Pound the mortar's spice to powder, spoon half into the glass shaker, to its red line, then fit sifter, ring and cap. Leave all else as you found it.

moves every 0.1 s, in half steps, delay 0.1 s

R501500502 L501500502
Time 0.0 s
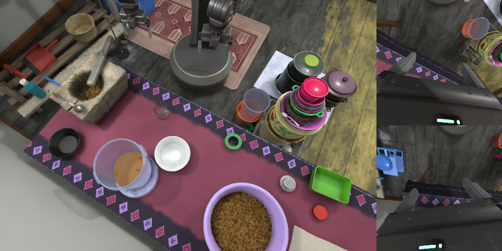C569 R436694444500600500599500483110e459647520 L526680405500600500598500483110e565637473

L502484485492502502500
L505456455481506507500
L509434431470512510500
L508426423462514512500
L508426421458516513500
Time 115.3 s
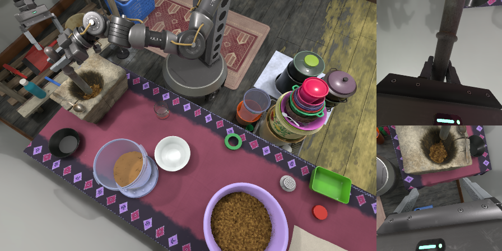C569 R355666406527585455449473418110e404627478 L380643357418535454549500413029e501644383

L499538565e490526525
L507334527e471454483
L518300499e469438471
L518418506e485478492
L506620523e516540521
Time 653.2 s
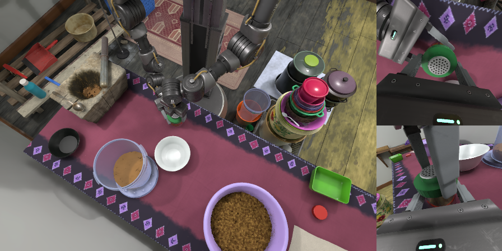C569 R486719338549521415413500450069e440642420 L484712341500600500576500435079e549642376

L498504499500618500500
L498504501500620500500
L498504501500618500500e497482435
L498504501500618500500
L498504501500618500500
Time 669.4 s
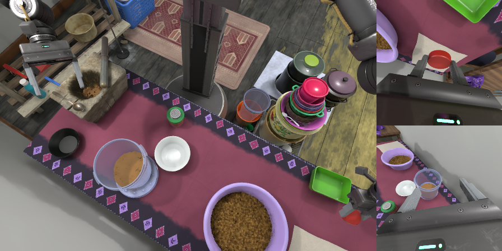C569 R409622322526547416416468456096e348588428 L635682237494590457599499486054e617596320

R500482500e502476501 L499482502e486476493
hold
hold
R500500500
L502498499
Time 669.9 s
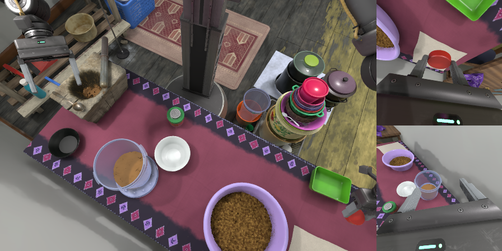C569 R409619322526547416416468456096e349583428 L635679237494590457599499486054e615591319

hold
L499500502
L479502516500502500500
L462500529500504500500e564510560
L447496541500506500500e570508566
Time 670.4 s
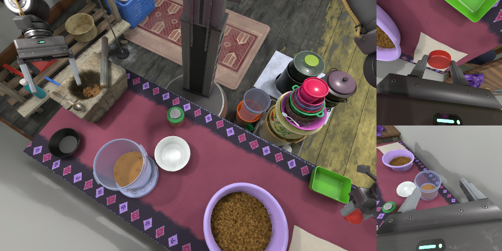C569 R409619321526547416416468456096e348583428 L633680238494590457599499485054e618592321

L426496557502510501500e560506569
L400498574502516499500
L384498585504520499500
L381500588504522501500
L379502590504524501500
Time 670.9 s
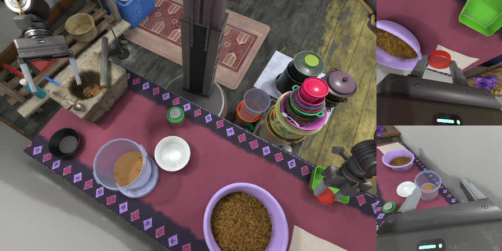C569 R409619322526547416416468456096e348583428 L612679255491591459597498474054e633592337

L381504590504526501500
L381504588504528501500
L380506586504528501500
L378508586502530501500
L376506585502530501500
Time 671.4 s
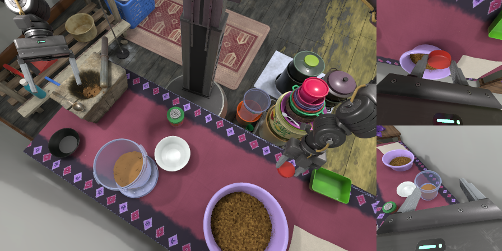C569 R409619322526547416416468456096e348583428 L583680277482592465588499453054e636592342

L378508585502530501500
L378508585502530501500
L381510582501530502500
L377510583501532502500e449554480
L379512580501530502500
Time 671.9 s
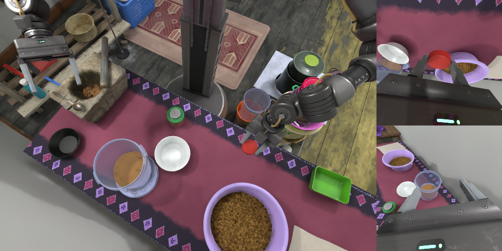C569 R409619322526547416416468456096e348583428 L553682297473592471574500432054e630603341

L377512581501530502500
L377514581499528502500
L377514581499528502500
L378516578499526502500
L378516576499524502500
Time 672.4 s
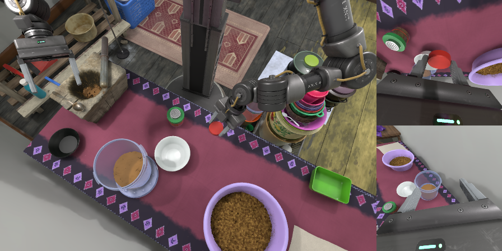C569 R409619322526547416416468456096e348583428 L522685317465591478555501416054e613619337

L378522576499522502500
L381526573499522502500
L390532567499518502500
L402536557499514502500e424544525
L421532544499510502500
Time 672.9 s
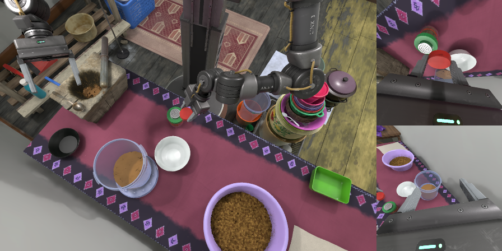C569 R409619322526547416416468456096e348583428 L493692335460590484539501408054e588635339

L438526533499508502500
L463516518
hold
hold
hold
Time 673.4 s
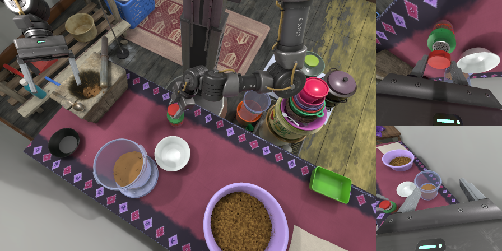C569 R409619322526547416416468456096e348583428 L482696341458590485535500406054e578640343

L502500499
L501502502
L501520502
L502540501
L504544501
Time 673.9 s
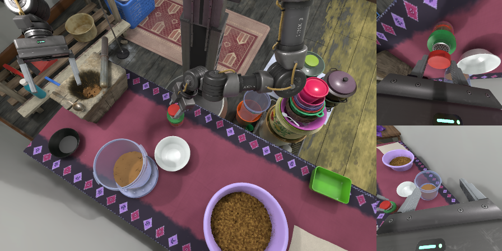C569 R409619322526547416416468456096e348583428 L483699341459590485535500406054e578640343

L502534501
L502522499
L500514500
L500510500
L500510500
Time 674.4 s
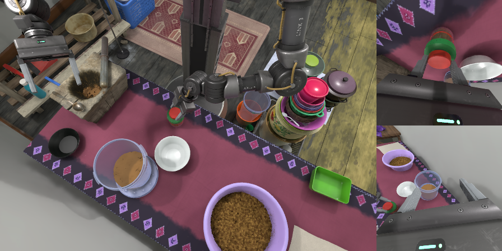C569 R409619322526547416416468456096e348583428 L483706341458590485535500406054e580641345

L500510500
L500510500
L500512500500502500500
L498516499
L498520499
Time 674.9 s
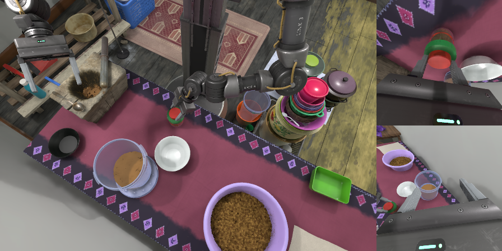C569 R409619322526547416416467456096e348583428 L483707341458589485534500406054e580641345

L499522498
L499522498
L499524498
hold
hold
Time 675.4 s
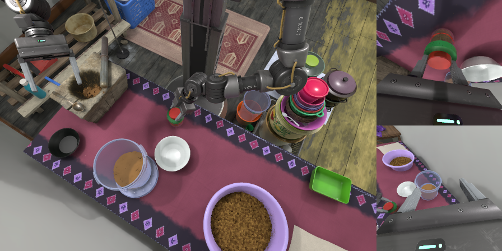C569 R409619322526547416416467456096e348583428 L483708341457589485534500406054e580641345

hold
L500512500
L502504499
L502502499
hold
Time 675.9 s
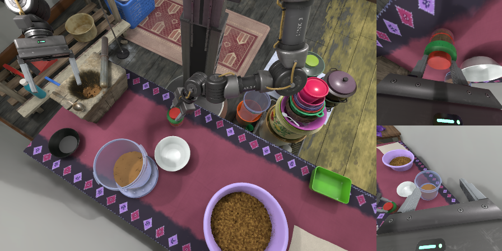C569 R409619322526547416416468456096e348583428 L483708341457589485534500406054e580641346

hold
L502496499
L502490499
L500484500
R500500500 L498484501
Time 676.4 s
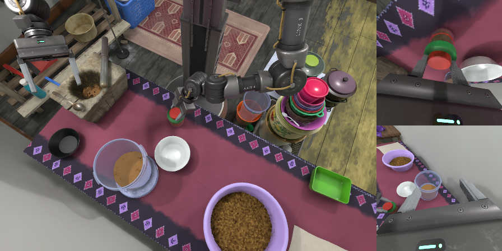C569 R409619322526547416416468456096e348583428 L483707341458590485534500406054e580641345

L498488501
hold
hold
hold
L502502501
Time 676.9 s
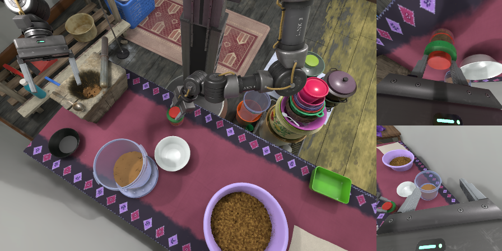C569 R409619322526547416416468456096e348583428 L483705341458590485534500406054e580641345

L502504501
L502508501
L500508500
L500510500
L500508500
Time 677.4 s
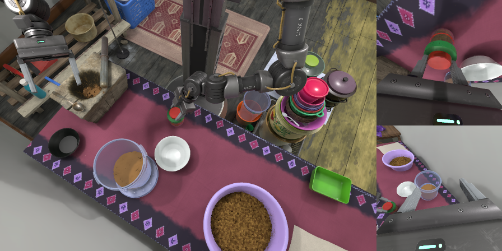C569 R409619322526547416416468456096e348583428 L483706341458590485534500406054e580641346

hold
L501502502500500500525
hold
hold
hold
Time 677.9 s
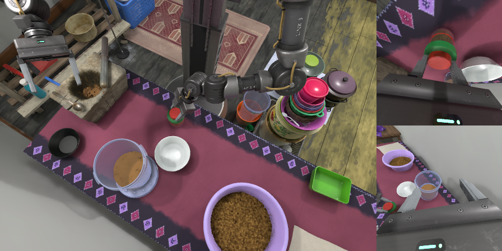C569 R409619322526547416416468456096e348583428 L483707341458590485534500406054e580641346

hold
hold
hold
hold
L500496500
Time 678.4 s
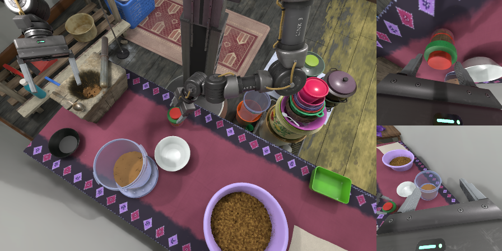C569 R409619322526547416416468456096e348583428 L483708341458590485534500406079e580641346

L500476500e499496490
L500452500e499494488
L507428502e499492488
L514416507e493494488
L521410509e480488470
